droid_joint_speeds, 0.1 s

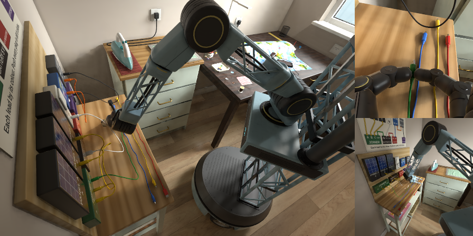R joints -28 55 3 98 -88 46 -132, 822 217 773, 61 -45 -65, -56 -83 6, 3, tips 0 -16 158, 30 113 167, 0 10 159, -30 110 169. Torso joints 446. Base. Camera 335 702 1519, 18 -64 -75, -92 -37 10

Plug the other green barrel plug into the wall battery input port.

[0.00, -0.06, 0.01, 0.02, 0.04, 0.01, -0.06, 1.00, 0.000, -0.025, 0.021, 0.000, -0.024, 0.013, 0.000, 0.045, 0.035, 0.000, -0.015, 0.010, 0.000, 0.000, 0.000, 0.00]
